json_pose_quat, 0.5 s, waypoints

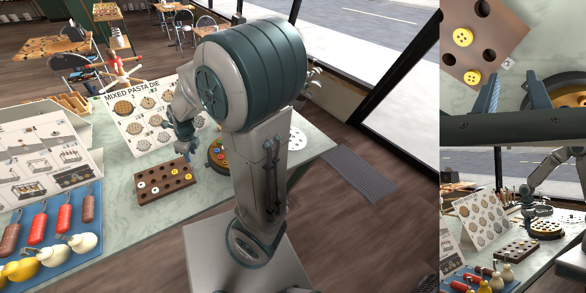R 408 127 89, 0 0 -100, 80 -60 0, 34. Camera -4 128 627, 61 -19 -77, -30 -95 0
{"arm": {"position": [0.408, 0.127, 0.089], "rotation": [0.000, -0.893, -0.450, -0.001], "gripper": 0.034}}

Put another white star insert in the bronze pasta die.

{"arm": {"position": [0.324, 0.290, 0.072], "rotation": [0.000, -0.893, -0.449, -0.001]}}
